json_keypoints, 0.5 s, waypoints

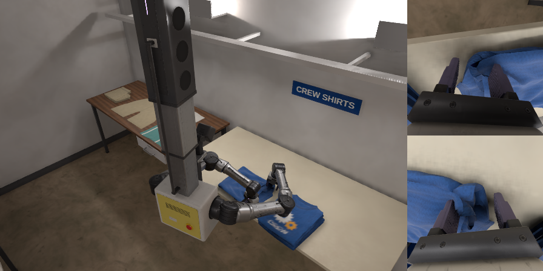R 622 -281 31, -1 17 -99, 3 -98 -17, 62. L 388 -211 31, 9 15 -98, 51 84 17, 53. Base. Camera -914 -742 1529, 70 46 -55, 51 -86 -7
{"right": {"points": [622.7, -302.0, 148.9, 620.6, -241.0, 37.8, 623.0, -321.7, 23.6]}, "left": {"points": [377.7, -228.8, 148.7, 406.9, -179.9, 36.9, 369.6, -241.7, 24.2]}, "base": [0.0, 0.0, 0.000]}

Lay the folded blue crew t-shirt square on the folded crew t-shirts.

{"right": {"points": [622.3, -299.1, 136.7, 620.4, -241.9, 24.9, 622.7, -314.7, 12.1]}, "left": {"points": [377.3, -228.8, 137.2, 406.7, -180.1, 25.4, 369.4, -242.0, 12.7]}, "base": [0.1, 0.0, 0.000]}
